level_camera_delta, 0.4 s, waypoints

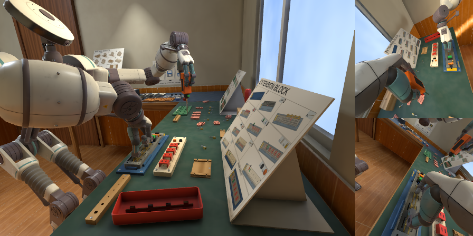R -150 303 625, 0 100 2, 22 -2 97, 34, tips 23 21 138, 23 96 140, 9 55 89. L 37 88 956, -1 100 0, -36 -1 93, 36, tips 21 -29 153, 30 -85 154, 5 -85 154. Base. Camera 329, -2 28 96, 100 6 0

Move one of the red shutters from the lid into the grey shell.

R501477499500500500492t501505495i501494495m500500504 L499499500500500500485t502469491i499519495m500512496 B500500500
